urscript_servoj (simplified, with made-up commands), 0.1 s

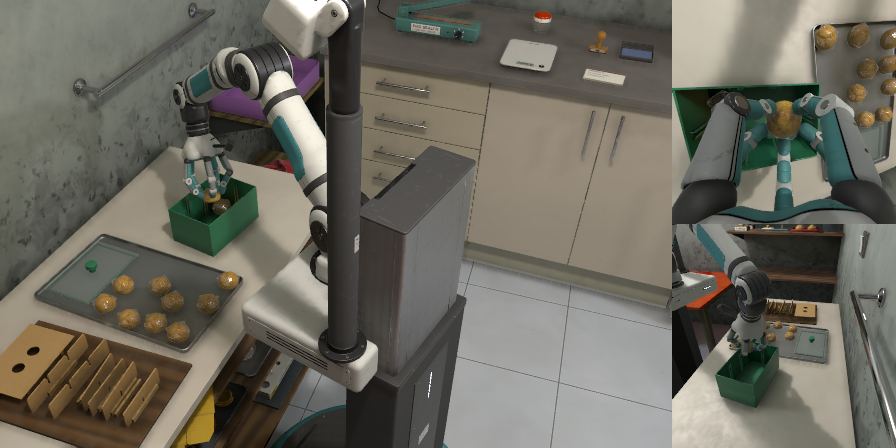R joints 18 43 81 7 78 -60, 575 -133 153, -33 22 -92, 75 65 -11, 41, tips 0 -28 147, 27 -8 147, 16 22 146, -17 24 146, -27 -9 147. Torso joints 648. Base. Camera -548 920 1223, 45 -65 -62, -82 -57 0
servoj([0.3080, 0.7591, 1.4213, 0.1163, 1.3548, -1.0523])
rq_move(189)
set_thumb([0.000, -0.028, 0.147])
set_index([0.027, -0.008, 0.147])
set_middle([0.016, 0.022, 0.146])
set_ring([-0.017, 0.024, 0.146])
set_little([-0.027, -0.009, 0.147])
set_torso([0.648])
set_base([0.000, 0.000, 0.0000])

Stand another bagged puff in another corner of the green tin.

servoj([0.3084, 0.7682, 1.4216, 0.1159, 1.3452, -1.0539])
rq_move(213)
set_thumb([0.000, -0.026, 0.147])
set_index([0.021, -0.007, 0.144])
set_middle([0.016, 0.021, 0.146])
set_ring([-0.015, 0.020, 0.145])
set_little([-0.023, -0.007, 0.145])
set_base([0.000, 0.000, 0.0002])
